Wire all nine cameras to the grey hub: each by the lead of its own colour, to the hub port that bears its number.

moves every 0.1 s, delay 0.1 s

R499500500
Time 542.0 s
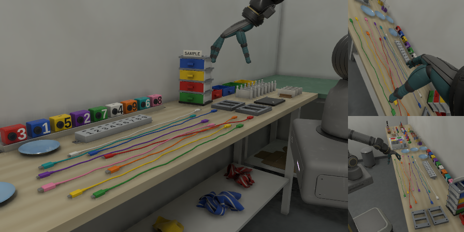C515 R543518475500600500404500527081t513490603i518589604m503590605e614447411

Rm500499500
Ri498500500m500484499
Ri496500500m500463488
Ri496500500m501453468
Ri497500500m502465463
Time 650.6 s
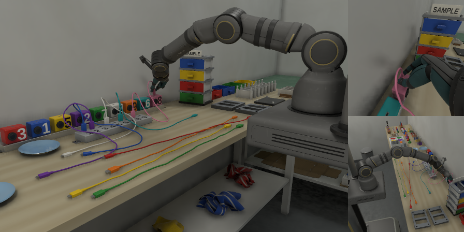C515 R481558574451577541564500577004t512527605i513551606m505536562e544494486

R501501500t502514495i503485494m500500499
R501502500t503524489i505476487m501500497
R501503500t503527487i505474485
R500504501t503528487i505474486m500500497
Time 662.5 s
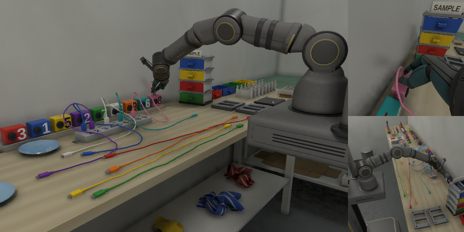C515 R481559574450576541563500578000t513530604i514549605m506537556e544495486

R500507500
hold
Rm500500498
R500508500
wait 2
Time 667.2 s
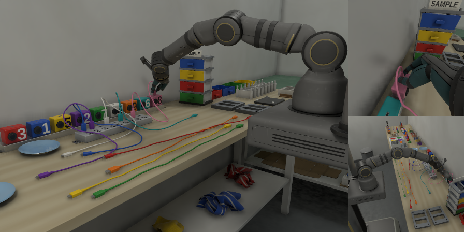C515 R481560574450576541567503574001t515529604i514548605m506537553e544496487

hold
R500508501499500500500
R502508500
hold
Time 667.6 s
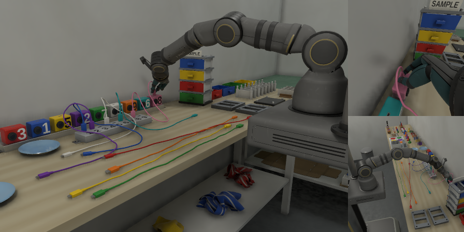C515 R481560574450576541567503574001t514529604i514548605m506537553e544497488

hold
hold
R500508501
hold
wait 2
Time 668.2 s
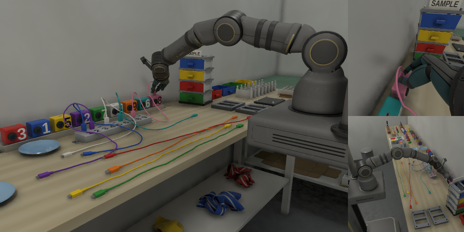C515 R481560574450576541567504575001t514529604i514548605m506537553e544496487

R500504501t501520491i503479490m500501500
R500500500500500500500t500507498i500493498m500501500
R500499500t500499500i500501500m500499500
R500499500t500499500i500501500m500499500
R501498499500499500500t500499500i500501500
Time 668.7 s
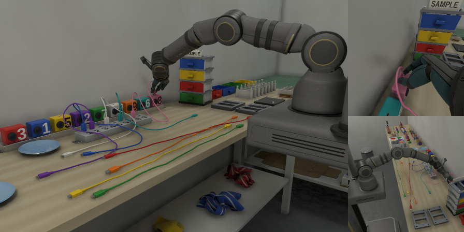C515 R481560574450576541567504574004t514528604i514550605m506537553e544495487

R503496498501499499500t500498500i500502500
R505493497501498498500t500497500i500503500
R506491495502497498500
R507490496501497498500m500500503
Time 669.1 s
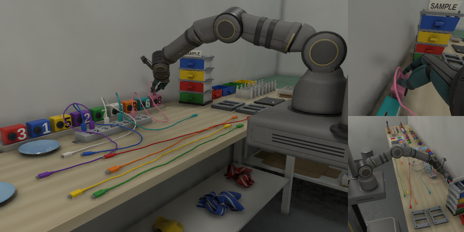C515 R482558573450576541566502575007t514525604i514553605m506537553e544494486

R506492496501497498500t499499500i499501500m500500505
Ri499501500m500500507
Rm500500503
Rm500500502
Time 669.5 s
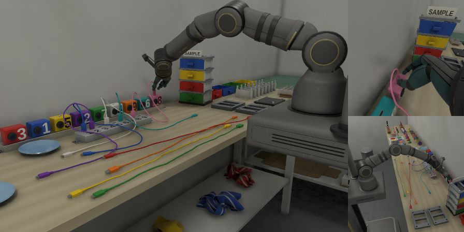C515 R483556572450577541563500577009t513524604i513554606m506537559e545489484

Rm499500502
hold
Rm500500502
Ri500501500m500500502
R499501502
R497502503
R496504504
R495505505
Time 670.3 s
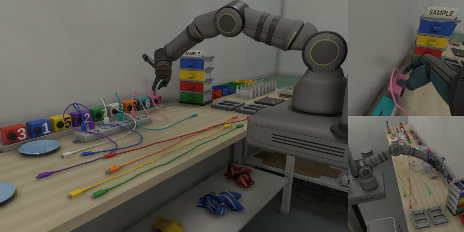C515 R483556572450577540563500578010t513524604i513556606m505536562e545490485

R495505505
R495505505
hold
hold
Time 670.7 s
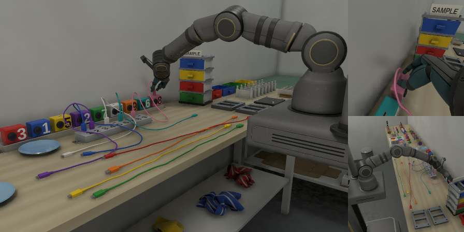C515 R481558574451577540563500577010t513524604i513556606m505536562e544493486

R500501501
hold
hold
Rt499504501i500494500
R501499500
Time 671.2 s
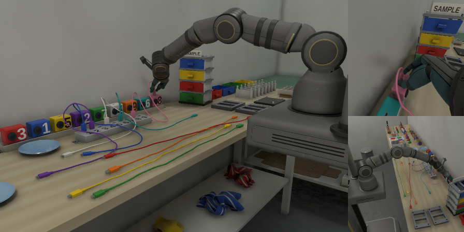C515 R481559574451577540563500577010t513524604i513556606m505536562e544494487

Ri500494500
Rt500506500i501494500
R501500500t500503499i500497499
R500501500t501513495i502487495m500500499
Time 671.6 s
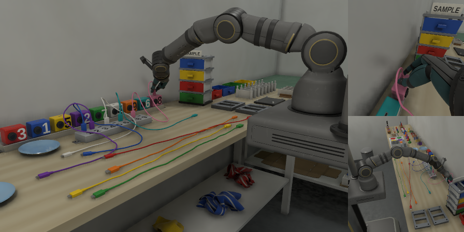C515 R481559574450577540563500577004t512527605i513550606m505536562e544494487

R500502500t503523490i504478489m500500497
R500504500t504529486i506472485
R500504500m500500497
R499506501m500500497
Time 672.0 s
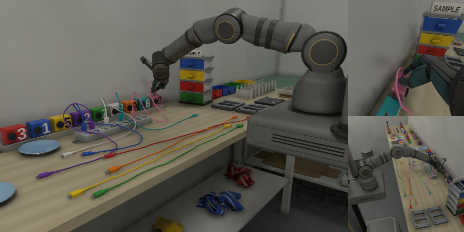C515 R481559574450577541563500577001t513529604i514548605m505537560e544494487

R499506501
R499507501m500500497
R500507500
R501507499
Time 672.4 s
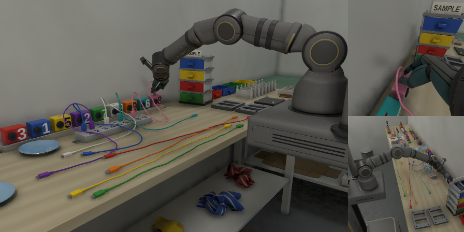C515 R481559574450576541563500577000t513530604i513549605m505537557e544495487

Rm500500498
R500508500
hold
Rt502528487i506472485m500501498
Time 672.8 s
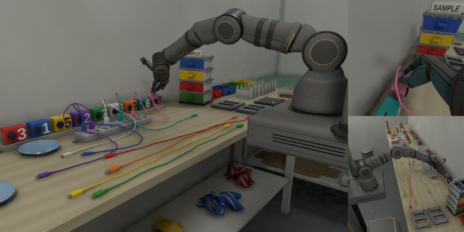C515 R481559574450576541563500578000t514530604i513549605m505537555e544495487

hold
hold
R499508501499501500500
R498508502
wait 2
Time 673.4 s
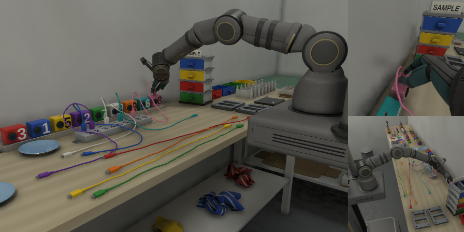C515 R481559574450576541564500577001t514530604i513548605m505538553e544495487

R500508500
R502508498
R503508498
R502508499
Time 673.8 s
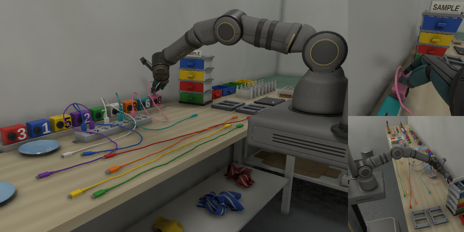C515 R481559574450576542564500577001t514530604i513548605m505538553e544495487

R500508500t501528487
R498507502
hold
R499507501
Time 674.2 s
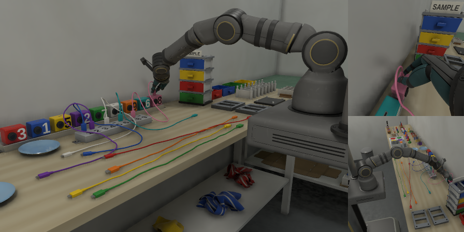C515 R481560574450576541564500577001t515530604i513548605m505538553e544495487

hold
R500508500
hold
hold
Rt500528486i506472484
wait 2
R499508501
R498508502
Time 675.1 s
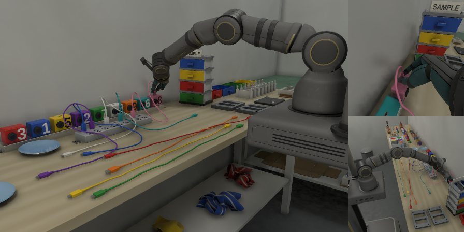C515 R481560574450576541564500577001t514530604i513548605m505538553e544495487

hold
hold
R501508500498500500500
R503508499
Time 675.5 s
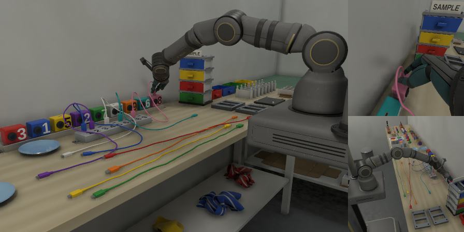C515 R481560574450576542564500577001t513530604i513548605m505538553e544496487

hold
R502508499
R500507500
R499507501
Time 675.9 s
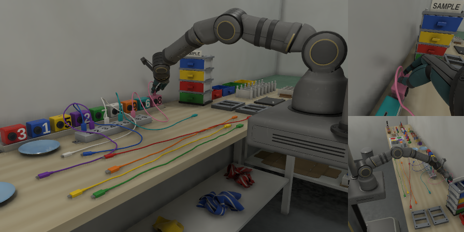C515 R481560574450576541564501577001t514529604i514548605m505538553e544494487

hold
R499508501
hold
R500508500
hold
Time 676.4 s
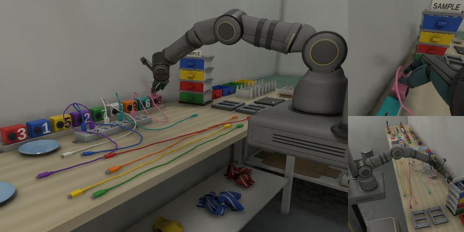C515 R481560574450576541564501577001t514529604i514548605m505538553e544495487

hold
hold
R499508501
R498508502499501500500
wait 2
R501508500
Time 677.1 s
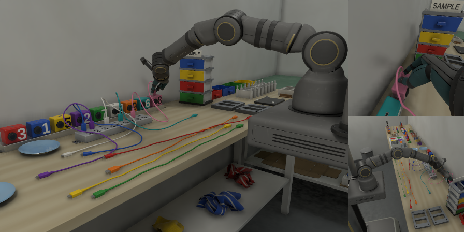C515 R481560574450576541564501576001t513529604i514548605m505538553e544496488

R503508499
hold
R502508499499500499500
R500508500
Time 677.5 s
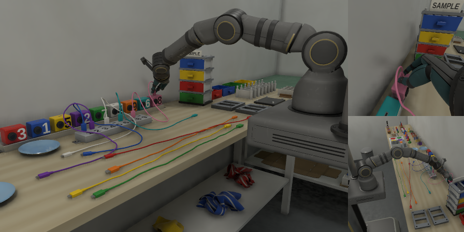C515 R481560574449576541564501576001t514529604i514548605m505538553e544495487

R499508502
hold
R499508501t499528487
R500508501
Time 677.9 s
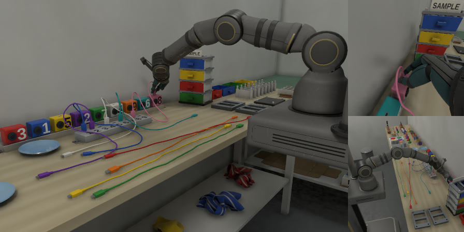C515 R481560574450576541564501576001t513529604i514548605m505538553e544495488

hold
R500508500
hold
R500508500
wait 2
R500504500t500515495i503485494e499502498
R500500500500500500500t500501500i500499500e498500496
R500499500t500499500i499501500
R499498500t499499500i498501500
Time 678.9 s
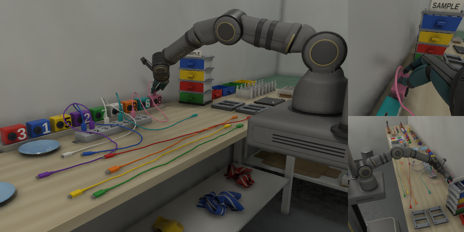C515 R481560574450576541565501576003t513528605i515549606m505538553e544495487

R501497500t499498499i499501499
R503495499t500497499i500502499
R505492497500499499500t500496500i499504500m500499503
R507491495t500497500i499504500m500498504
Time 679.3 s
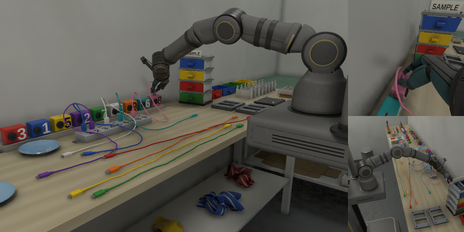C515 R481559574450576541564501576007t513525604i514552605m505538553e544494486

R507491495500499499500m500499506
R506493496500499499500i500501500m500500505
Rm500500503
Rm500500502
